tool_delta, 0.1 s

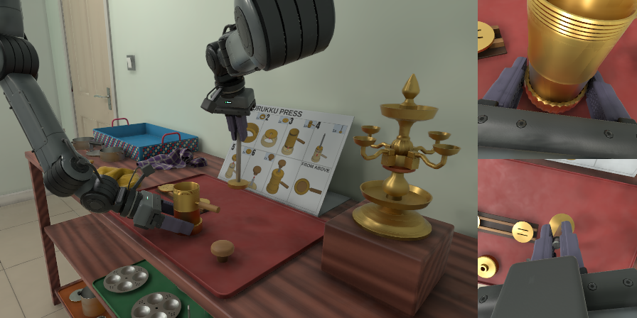R 4 173 824, 17 92 36, 91 0 -41, 12. L -127 373 733, 88 42 23, 25 0 -97, 73. Base. Camera 401, 0 28 96, 100 -1 0

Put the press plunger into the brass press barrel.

R475477462504501492496 L500501500500500500490 B500500500
